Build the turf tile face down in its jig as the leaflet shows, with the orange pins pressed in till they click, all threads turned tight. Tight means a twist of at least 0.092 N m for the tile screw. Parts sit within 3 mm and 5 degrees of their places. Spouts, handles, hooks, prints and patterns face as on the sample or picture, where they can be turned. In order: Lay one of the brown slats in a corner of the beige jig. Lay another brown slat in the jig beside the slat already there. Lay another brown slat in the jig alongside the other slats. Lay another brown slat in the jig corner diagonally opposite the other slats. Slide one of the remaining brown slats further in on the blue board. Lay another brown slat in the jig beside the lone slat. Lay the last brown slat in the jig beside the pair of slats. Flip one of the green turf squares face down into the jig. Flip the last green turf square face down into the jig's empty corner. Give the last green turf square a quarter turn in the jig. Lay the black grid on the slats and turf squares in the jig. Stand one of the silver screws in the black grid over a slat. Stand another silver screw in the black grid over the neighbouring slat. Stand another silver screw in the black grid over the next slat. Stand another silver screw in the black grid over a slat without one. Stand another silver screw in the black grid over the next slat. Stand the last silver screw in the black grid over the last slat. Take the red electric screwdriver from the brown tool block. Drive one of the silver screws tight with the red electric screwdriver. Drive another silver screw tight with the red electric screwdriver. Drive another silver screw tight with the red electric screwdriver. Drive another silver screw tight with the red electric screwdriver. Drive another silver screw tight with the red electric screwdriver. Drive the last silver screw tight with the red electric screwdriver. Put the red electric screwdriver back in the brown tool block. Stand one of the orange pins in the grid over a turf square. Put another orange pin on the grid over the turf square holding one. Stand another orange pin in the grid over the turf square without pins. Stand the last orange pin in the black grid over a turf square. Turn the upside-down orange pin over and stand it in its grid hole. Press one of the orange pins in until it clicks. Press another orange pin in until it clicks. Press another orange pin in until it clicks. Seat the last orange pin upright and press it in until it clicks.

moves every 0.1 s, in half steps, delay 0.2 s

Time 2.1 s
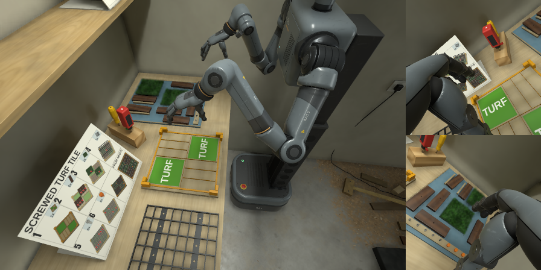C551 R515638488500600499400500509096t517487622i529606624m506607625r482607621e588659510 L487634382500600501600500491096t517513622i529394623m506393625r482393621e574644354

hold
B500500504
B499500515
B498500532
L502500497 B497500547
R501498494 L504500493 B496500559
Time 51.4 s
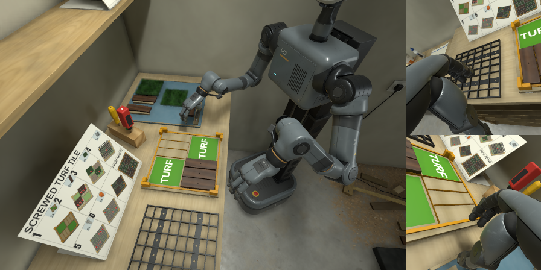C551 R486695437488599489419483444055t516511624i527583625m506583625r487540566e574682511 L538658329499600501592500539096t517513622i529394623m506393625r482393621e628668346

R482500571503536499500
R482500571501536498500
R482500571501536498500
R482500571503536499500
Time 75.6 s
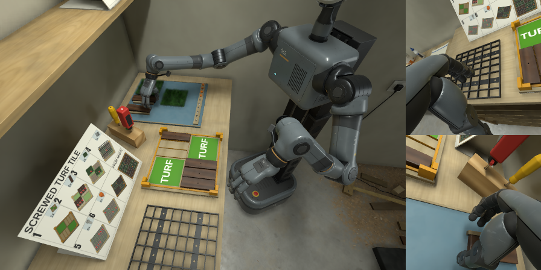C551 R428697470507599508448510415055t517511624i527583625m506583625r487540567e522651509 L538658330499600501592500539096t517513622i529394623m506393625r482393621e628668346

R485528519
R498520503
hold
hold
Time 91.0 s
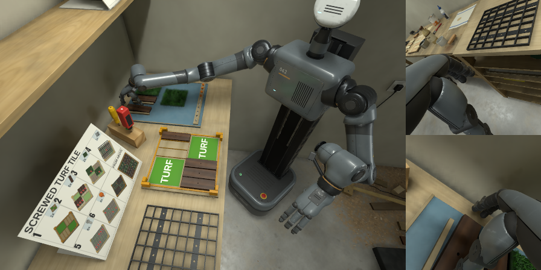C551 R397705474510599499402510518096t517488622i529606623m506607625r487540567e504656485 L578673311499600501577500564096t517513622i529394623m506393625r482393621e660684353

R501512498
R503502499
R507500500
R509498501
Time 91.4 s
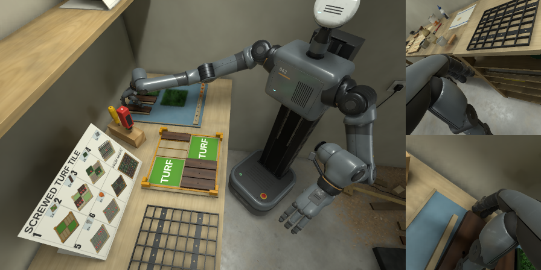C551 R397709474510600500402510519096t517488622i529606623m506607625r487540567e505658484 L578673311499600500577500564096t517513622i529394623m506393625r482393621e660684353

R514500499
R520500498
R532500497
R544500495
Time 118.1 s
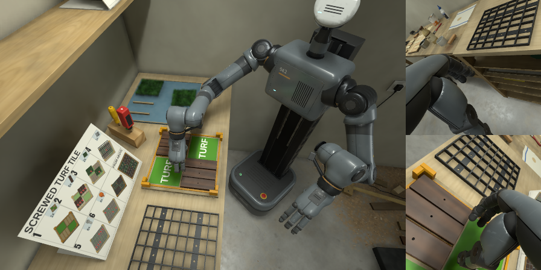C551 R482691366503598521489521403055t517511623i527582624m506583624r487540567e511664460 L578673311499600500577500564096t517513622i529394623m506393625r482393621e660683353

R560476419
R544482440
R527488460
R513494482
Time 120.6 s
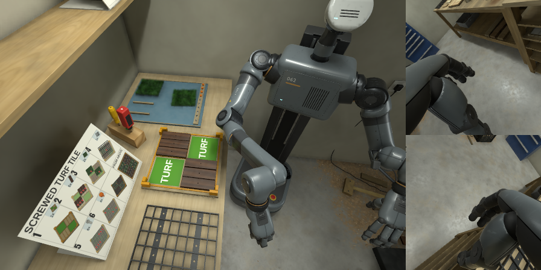C551 R548685301494598520528521406055t517511623i527582624m506583624r487540567e528657397 L636673302499600500545500589096t517513622i529394623m506393625r482393621e694684374

R499498502 B501500470
L497498501 B502500464
B502500457
R497502501 B502500451
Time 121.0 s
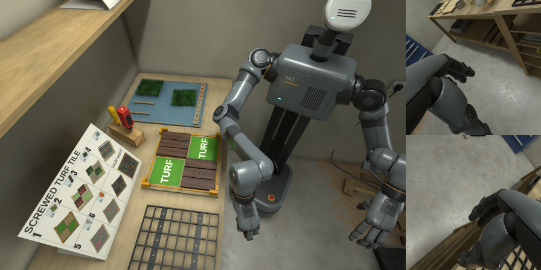C551 R537684307496598521521521405055t517511623i527582624m506583624r487540567e524657403 L625673301499600500552500586096t517513622i529394623m506393625r482393621e689683369

B502500445
R499498502 B502500440
R499498502 L499500502 B502500435
B503500430
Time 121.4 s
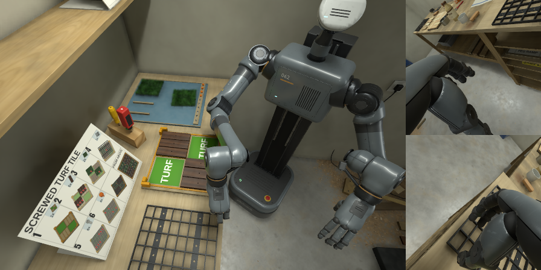C551 R515685320499598521507521402055t517511623i527582624m506583624r487540567e518657417 L601673301499600500564500577096t517513622i529394623m506393625r482393621e676683359

B503500426
B503500422
R499500502 B503500419
L501498503 B503500417
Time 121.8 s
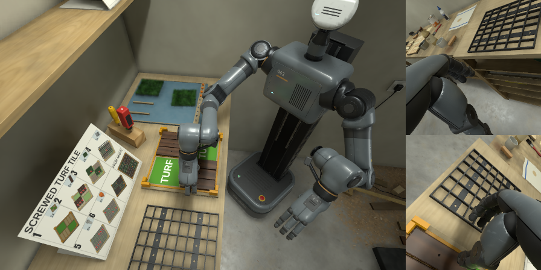C551 R490685344503598521486521403055t517511623i527582624m506583624r487540567e513657437 L570674308499600501579500562096t517513622i529394623m506393625r482393621e656683349

B503500416
B503500415
B503500415
B503500415
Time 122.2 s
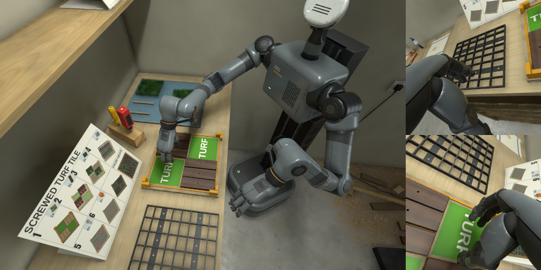C551 R467685379509598519462521410055t517511623i527582624m506583624r487540567e513657463 L536673324499600501592500540096t517513622i529394623m506393625r482393621e630683342

B503500417
B503500419
B503500422
B503500425
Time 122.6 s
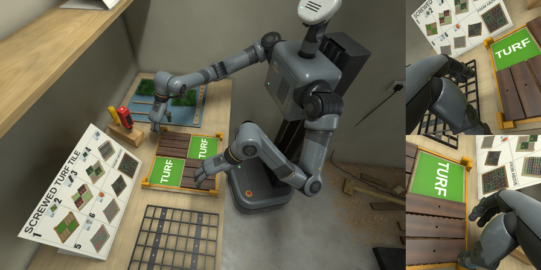C551 R454685418513598517441521422055t517511623i527582624m506583624r487540567e519657488 L506673347500600501599500516096t517513622i529394623m506393625r482393621e602683342

B503500429
B503500433
B503500438
B502500444
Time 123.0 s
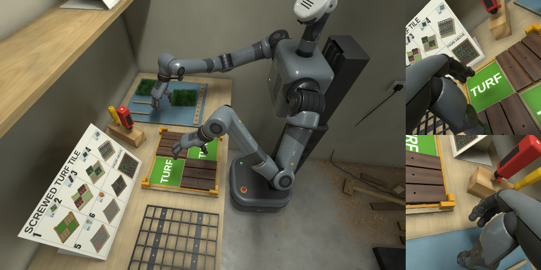C551 R451685454516598513425521437055t517511623i527582624m506583624r487540567e530657509 L486673374500600501600500494096t517513622i529394623m506393625r482393621e577683348

R501498498 L501500498 B502500451
B502500457
B502500464
R499500497 L501500498 B501500470
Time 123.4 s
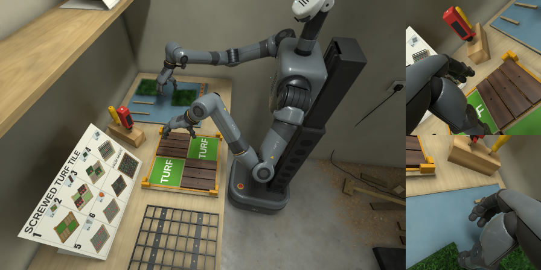C551 R453685481518598510416521450055t517511623i527582624m506583624r487540567e541657522 L475673396500600501597500478096t517513622i529394623m506393625r482393621e560683356

B501500478
B500500485
R500500496 L502500497 B500500493
hold
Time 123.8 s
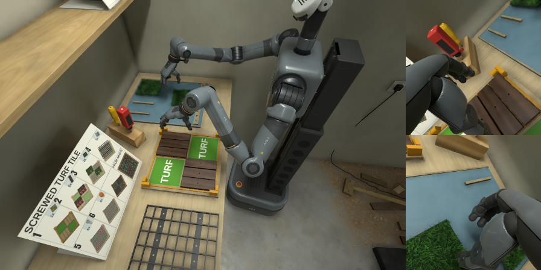C551 R456685494519598509412521457055t517511623i527582624m506583624r487540567e548657529 L471673408500600501595500470096t517513622i529394623m506393625r482393621e552683361

hold
hold
hold
hold
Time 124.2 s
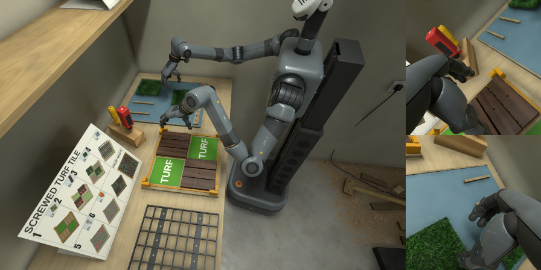C551 R457685495519598509412521458055t517511623i527582624m506583624r487540567e549657530 L471674408500600501595500469096t517513622i529394623m506393625r482393621e551684362

Lt501500500i500499500
Lt520488503i501493497m500496500r500499500
Lt550459496i502480489m500486497r499492497
Lt560429478i503472482m500472491r498484493
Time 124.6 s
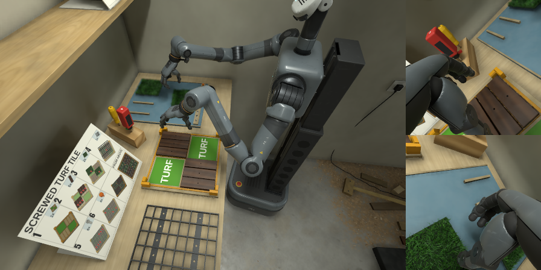C551 R457685495519598509412521458055t517511623i527582624m506583624r487540567e549657529 L471673408500600501595500469096t518512622i529394623m506393625r482393621e551684362

Lt536411458i504468474m500463482r497471483
Lt499420455i503479481m500473484
Lt481450471m500486489
Lt484480490i500500499m500495495r499495496
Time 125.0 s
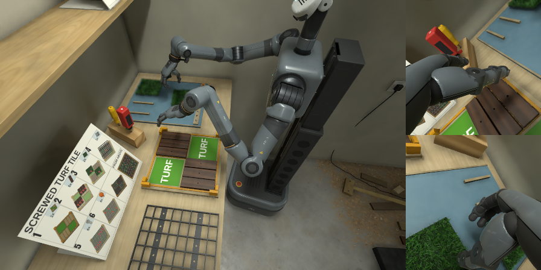C551 R457685495519598509412521458055t517511623i527582624m506583624r487540567e549657529 L471673408500600501595500469055t583434595i532365605m506359613r480370610e551684362

Lt494500503i499510509m500507506r500501501
Lt494514510i496538524m500546520r502524513
Lt485527512i493569523m500590502r507574509
Lt473539507i492577511m500592465r508593474
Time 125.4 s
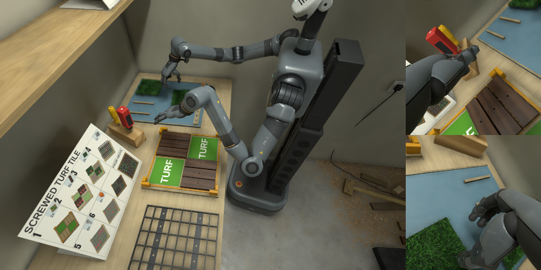C551 R457685495519598509412521458055t517511623i527582624m506583624r487540567e549657529 L471673408500600501595500469024t564403579i532369609m506356610r479363605e551684362

Lt465542496m500558454r505570449
hold
Lt486515494m500503490
Lt490507494i500498501m500501494r500500495
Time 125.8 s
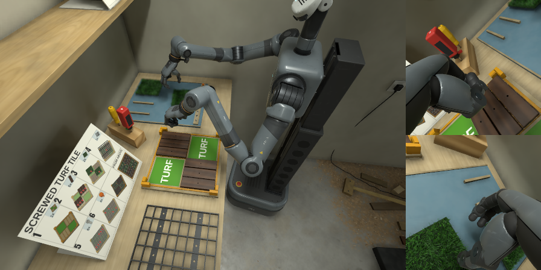C551 R457685495519598509412521458055t517511623i527582624m506583624r487540567e549657529 L471673408500600501595500469000t536445587i524452624m506454583r487459578e551684362

Rt501500500i500501500 Lt491505496
Rt519505501i501512499m500505501r500500502 Lt492504494i501492503
Rt544531493i503533493m500524501r500501519 Lt492504495
Rt554554477i505549481m500549493r498530549 Lt493504494i501490504
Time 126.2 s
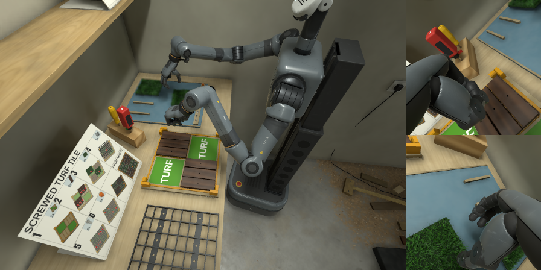C551 R457685495519598509412521458055t517511623i527583624m506583624r487540567e549657530 L471673408500600501595500469000t535453586i523464619m506456576r487460567e551684362

Rt536571460i505542479m500555484r494581543 Lt493505496i501488505
Rt499567457i503528480m500541481r491600512 Lt493505495i501487506
Rt485544471i502513488r493578482 Lt494506496i501486506
Rt489517489i501505495 Li501486506
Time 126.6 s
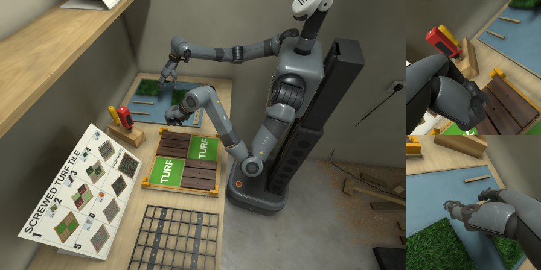C551 R457685495519598509412521458048t577570596i532633607m506636616r484589621e549657530 L471673408500600501595500469000t535455586i522465618m506456575r487460567e551684362

Rt496500501i499489510m500491506r499507493 Lt494506495
Rt495485510i495458527m500452518r502478514 Lt495507495i501485506
Rt486472512i492426527m500410498r507427517
Rt474460507i492418512m500412468r508403483 Lt495506495
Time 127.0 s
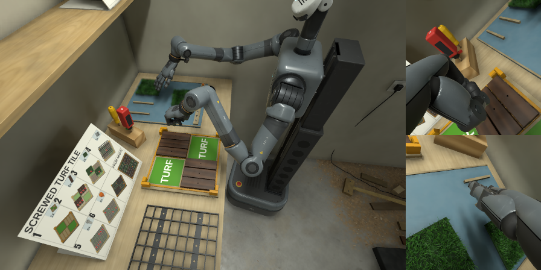C551 R457685495519598509412521458024t563598578i532635605m506641612r478642599e549657529 L471673408500600501595500469000t535455585i522465618m506456575r487460567e551684362

Rt467458498i495444500m500445452r506423456
Rt474470493 Lt495505495i501485506
Rt485484496
Rt491496495i500503501m500499495r500499493
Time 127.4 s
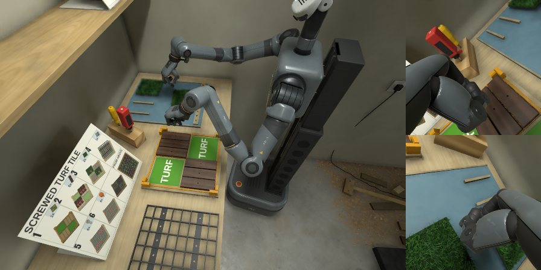C551 R457685495519598509412521458000t536555588i524549624m506545584r487542582e549657529 L471673408500600501595500469000t535456585i522465618m506456575r487460567e551684362

Rt491497496i500505502r500500495
Rt492497495i500505502r500501496e500516477
Rt492496496i500506502e500528456
R501502498t492496495e499528449
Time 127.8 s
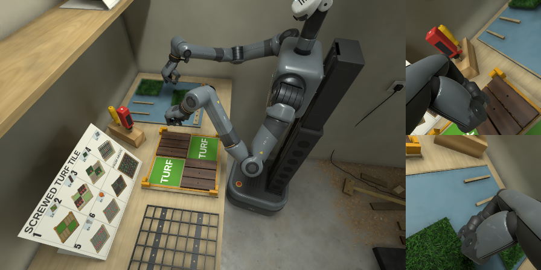C551 R457685495519598509412521458000t535547586i523537619m506544575r487540569e549657530 L471673408500600501595500469000t535456585i522465618m506456575r487460567e551684362

Rt492496496i501510504e499524449
R500502500t493496495i501512506e499518449
R502504501t493495496e500510468
Rt493495495e500502488
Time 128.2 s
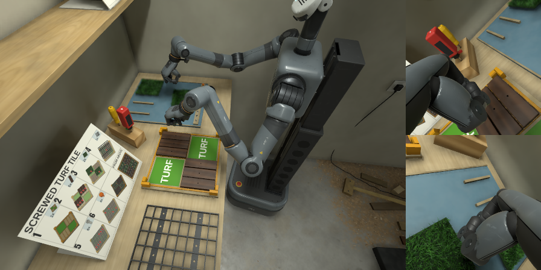C551 R457685495519598508412521458000t535546586i522532616m506544575r487540567e549663519 L471674408500600501595500469000t535456585i522465618m506456575r487460567e551684362

Rt493495496i501512506
Rt497499497i500505502
Rt498500498i500502501
R499498502t498501498 L498500503
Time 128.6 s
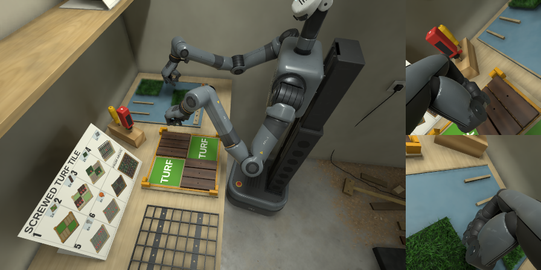C551 R457685495519598509412521458000t528541582i523545623m506544575r487540567e549664515 L471673408500600501595500469000t535456585i522465618m506456575r487460567e551683362

R494500510498504503500t498502499 L492502514502500501500
R489502524495510509500t498502499e509508521 L483502529505502503500
R483506537495516513500e514510536 L470506556510504506500
R478508545494518515500t499501499e516508544 L458508577512504507500
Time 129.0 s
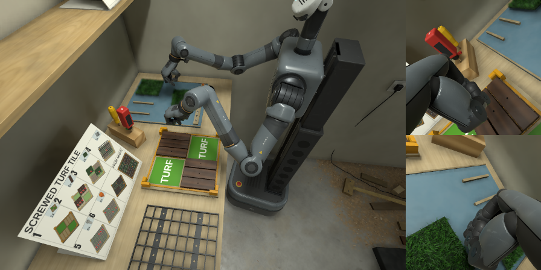C551 R456685496517598507410519460000t526542581i523547623m506544575r487540567e549664516 L470674410500600502595501469000t535456585i522465618m506456575r487460567e550683362

R475508548492520518500t499501499e519506548 L453510586514504508500
R475508550492522518500i500499500e519510539 L450510587516504509500
R475508550492522518500t499501500 L449510588516506509500
R475508550491522520500i500501500 L449510588517506507500
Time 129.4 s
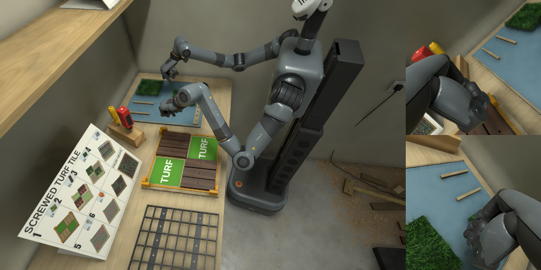C551 R450687506506600501404506472000t524544581i523547623m506544575r487540567e552666524 L461675427495599511594509466000t535456585i522465618m506456575r487460567e544684369

R475510550491522520500 L449512588518504508500
R475510550492522518500 L451516589517504510500
R474510552493522519500 L452520588516504509500
R475508550493522519500 L450524587516504509500
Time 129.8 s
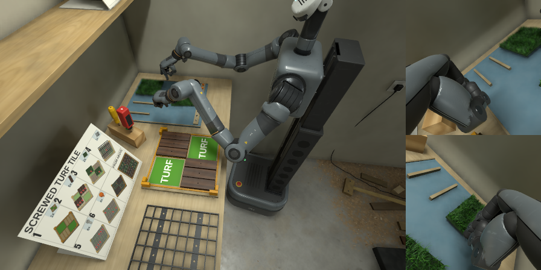C551 R444689516492599494401491488000t523544581i523547624m506544575r487540567e556669528 L450678447490597523592518464000t535456585i522465618m506456575r487460567e537684379

R475510550492522518500 L450528587516504509500
R474510549492522518500 L451532585516504509500
R475512548493524519500 L451534585516504509500
R475514548493524519500 L452534583516504509500
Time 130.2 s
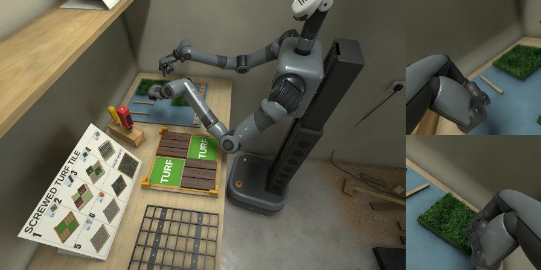C551 R438691527477597491403478506000t523543581i523547624m506544575r487540567e559671529 L439683466486593534589527463000t535456585i522465618m506456575r487460567e533684390

R475516548493522519500e505504503 L452534583516504509500
R476518546492520518500 L450536582516504509500
R479524544493520517500 L454538580516504509500e475470550
R483528534494518515500e500502496 L460540569514504508500e474466538
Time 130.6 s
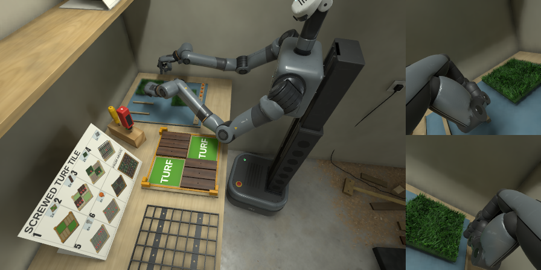C551 R432694538462592491409465523000t523543581i523547624m506544575r487540567e560673529 L428690485483588544586536464000t535456585i522465618m506456575r487460567e529681402

R489530519497510510500e502500504 L474540541509502505500e480476519
R495526509500504504500e502500501 L489534515e490490501
R499514502e501500498 L497518501e498498496
Re501500498 Le501500498
